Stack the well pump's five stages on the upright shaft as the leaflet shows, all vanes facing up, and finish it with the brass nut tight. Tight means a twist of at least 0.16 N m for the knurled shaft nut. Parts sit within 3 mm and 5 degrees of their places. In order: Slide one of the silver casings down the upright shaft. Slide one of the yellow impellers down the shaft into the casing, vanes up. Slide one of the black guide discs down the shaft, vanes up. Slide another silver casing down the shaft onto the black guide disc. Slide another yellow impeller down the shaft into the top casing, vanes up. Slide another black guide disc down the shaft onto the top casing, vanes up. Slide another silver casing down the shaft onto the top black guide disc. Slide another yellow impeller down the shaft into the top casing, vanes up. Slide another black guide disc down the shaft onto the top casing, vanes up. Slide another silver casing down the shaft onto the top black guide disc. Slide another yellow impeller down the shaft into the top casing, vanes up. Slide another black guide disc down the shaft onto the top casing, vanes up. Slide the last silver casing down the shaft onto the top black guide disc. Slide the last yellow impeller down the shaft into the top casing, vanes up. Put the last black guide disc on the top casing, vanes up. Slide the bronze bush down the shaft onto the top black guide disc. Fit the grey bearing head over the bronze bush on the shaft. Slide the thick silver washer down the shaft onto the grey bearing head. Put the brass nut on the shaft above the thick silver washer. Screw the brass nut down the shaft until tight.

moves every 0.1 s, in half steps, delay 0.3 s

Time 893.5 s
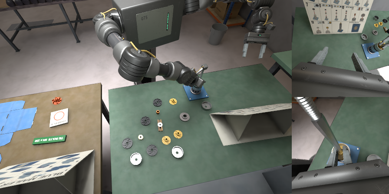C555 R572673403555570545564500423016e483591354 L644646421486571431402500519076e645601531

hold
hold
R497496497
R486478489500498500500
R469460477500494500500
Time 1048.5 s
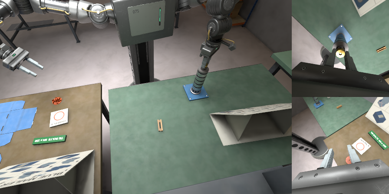C555 R353628390569571484477500403044e338569457 L571640402500600500420500440027e610549445

L500500500500610500500
L500500500500610500500
L500500500500612500500e492488502
L500500500500612500500
L500500500500612500500
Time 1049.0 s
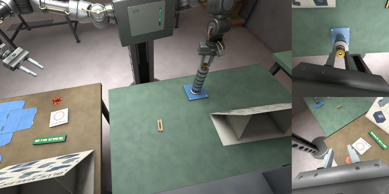C555 R353628390569571484477500403044e338569457 L571640402500600500405500530027e609547446

L500500500500612500500e491490504
L500500500500612500500
L500500500500610500500e502506497
L500500500500610500500
L499500502500612500500
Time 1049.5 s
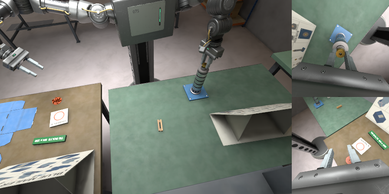C555 R353628390569571484477500403044e338569457 L571640402500600500470500595027e607544446

L499500502500612500500
L499500502500612500500
L499500502500604500500
L499500502500568500500
L499500502500530500500
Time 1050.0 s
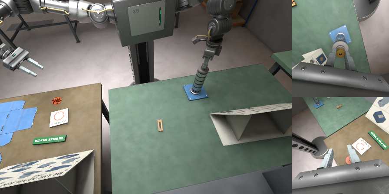C555 R353628390569571484477500403044e338569457 L571640402500600500561500579027e607544446

hold
hold
L499500502500498500510
L499500502500498500509
hold
